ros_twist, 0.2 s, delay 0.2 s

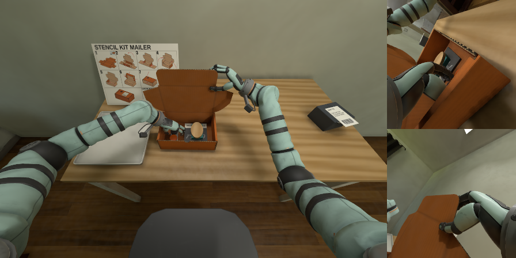R 578 -63 1034, 20 90 -38, 35 29 89, 36, tips 13 15 104, 18 64 105, 3 64 105. L 507 92 795, 17 -2 -99, 2 100 -2, 55, tips 12 -6 104, 18 -73 106, 4 -74 105. Base. Head 0 46. Camera 146 1 1337, 58 0 -81, 0 -100 0

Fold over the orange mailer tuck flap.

right_twist: {linear: {x: -0.049, y: 0.000, z: -0.040}, angular: {x: -0.63, y: -1.56, z: 0.16}}
right_gripper: {position: 0.036}
right_thumb: {thumb_x: -0.007, thumb_y: 0.003, thumb_z: 0.003}
right_index: {index_x: 0.000, index_y: 0.000, index_z: 0.000}
right_middle: {middle_x: 0.000, middle_y: 0.000, middle_z: 0.000}
left_twist: {linear: {x: 0.000, y: 0.000, z: 0.000}, angular: {x: 0.00, y: 0.00, z: 0.00}}
left_gripper: {position: 0.058}
left_thumb: {thumb_x: 0.000, thumb_y: 0.000, thumb_z: 0.000}
left_index: {index_x: 0.000, index_y: 0.000, index_z: 0.000}
left_middle: {middle_x: 0.000, middle_y: 0.000, middle_z: 0.000}
cmd_vel: {linear: {x: 0.000, y: 0.000}, angular: {z: 0.00}}
head: {pan: 0.00, tilt: 0.00}
